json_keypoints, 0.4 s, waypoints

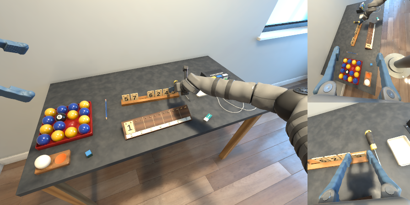R 771 -159 72, 71 15 -69, 20 -98 0, 53. L 389 295 442, 55 -50 -67, -84 -36 -41, 124. Camera 102 -2 610, 72 -2 -70, -3 -100 0
{"right": {"points": [686.0, -176.3, 155.1, 763.6, -122.7, 72.3, 778.4, -194.3, 72.2]}, "left": {"points": [323.8, 355.1, 522.4, 329.1, 269.1, 412.1, 449.6, 320.8, 471.6]}}

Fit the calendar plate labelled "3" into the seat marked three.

{"right": {"points": [688.0, -176.4, 143.1, 765.5, -122.8, 60.3, 780.5, -194.4, 60.2]}, "left": {"points": [323.4, 354.8, 522.6, 328.7, 268.8, 412.3, 449.2, 320.6, 471.7]}}
